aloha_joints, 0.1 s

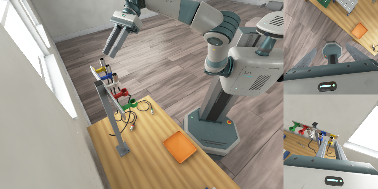R joints 141 11 70 78 90 85 111, 439 -781 584, 66 -41 -63, -53 -85 0, 32. L joints 140 5 -102 69 -41 101 -116, 521 -39 475, 0 0 -100, 0 -100 0, 128. Torso joints 566. Camera 903 -535 854, -67 -17 -72, -20 98 -5
[2.439, 0.088, -1.789, 1.208, -0.721, 1.771, -2.029, 1.00, 2.455, 0.201, 1.222, 1.363, 1.575, 1.486, 1.938, 0.25, 0.566]

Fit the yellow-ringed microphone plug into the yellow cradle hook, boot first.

[2.438, 0.088, -1.789, 1.209, -0.721, 1.770, -2.028, 1.00, 2.509, 0.159, 1.189, 1.405, 1.515, 1.522, 1.917, 0.26, 0.566]
